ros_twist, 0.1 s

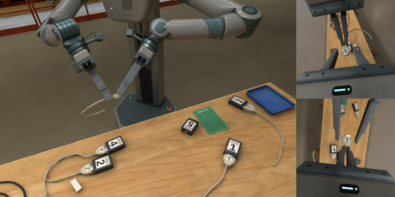R 678 264 224, 20 60 -77, 59 55 58, 8. L 642 294 231, 78 -26 -57, -61 -54 -59, 62. Camera 1059 636 645, -66 -37 -65, -43 90 -7

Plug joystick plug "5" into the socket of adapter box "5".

right_twist: {linear: {x: 0.000, y: 0.000, z: 0.000}, angular: {x: 0.00, y: 0.00, z: 0.00}}
right_gripper: {position: 0.000}
left_twist: {linear: {x: -0.101, y: 0.057, z: 0.055}, angular: {x: -0.01, y: 0.01, z: 0.04}}
left_gripper: {position: 0.062}
